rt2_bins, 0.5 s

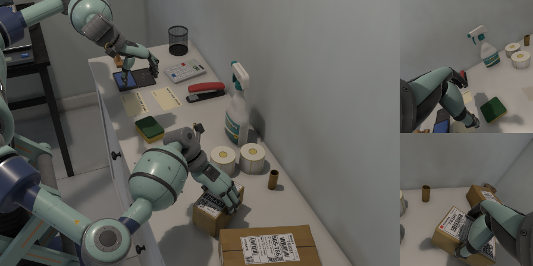R 591 -331 74, 11 7 -99, 56 -83 0, 75, tips 16 3 125, 21 92 126, 4 92 125, -13 92 122. L 495 74 220, 0 0 -100, -99 -17 0, 84, tips 15 3 124, 21 -96 125, 4 -96 126, -12 -97 121. Camera 245 -1014 1012, 28 68 -68, 93 -37 2

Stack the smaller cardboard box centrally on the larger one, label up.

0 129 126 198 128 128 128 97 128 128 129 127 127 128 128 128 128 128 128 128 128 128 128 128 128 128 31 128 128 128 128 128 128 128 128 128 128 128 128
